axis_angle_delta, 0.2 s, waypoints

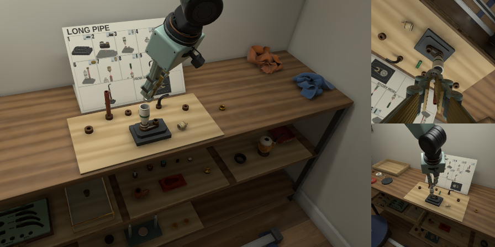R 710 353 203, -19 35 -92, -86 -50 -2, 11. Camera 453 -324 732, 37 64 -67, 90 -43 9

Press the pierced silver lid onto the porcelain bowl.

position: -1.1 0.2 -0.4; rotation: 0.02 0.92 0.39 1.2; gripper: 0.0
